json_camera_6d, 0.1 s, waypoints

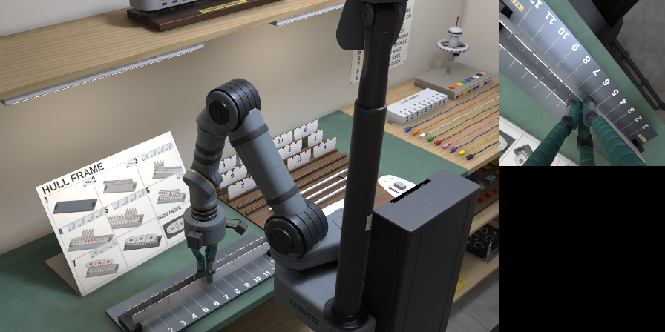R -107 282 1590, 0 85 52, 65 40 -65, 6. Base. Camera 1125, 1 -85 -53
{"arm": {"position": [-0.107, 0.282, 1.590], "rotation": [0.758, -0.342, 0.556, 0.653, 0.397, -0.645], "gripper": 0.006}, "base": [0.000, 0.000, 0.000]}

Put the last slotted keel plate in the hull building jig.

{"arm": {"position": [-0.107, 0.291, 1.596], "rotation": [0.760, -0.341, 0.553, 0.650, 0.408, -0.641], "gripper": 0.000}, "base": [0.000, 0.000, 0.000]}
